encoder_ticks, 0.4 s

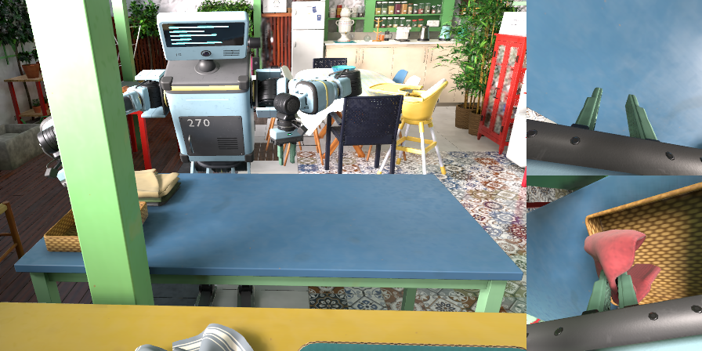R joints 111 31 -76 46 103 -87 15, 671 -271 144, 2 43 -90, -2 -90 -43, 11. L joints 145 69 -118 129 -83 83 -98, 387 312 155, 0 1 -100, 42 -91 0, 35. Torso joints 407. Base. Camera 1756 266 663, -92 -3 -38, -2 100 -2
3307,2406,1188,2568,3218,1053,2220,11,3700,2830,710,3517,1105,2997,936,35,407,0,0,2048

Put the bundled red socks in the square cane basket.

3271,2396,1196,2540,3212,1077,2189,6,3700,2830,710,3517,1105,2997,937,35,407,0,0,2048
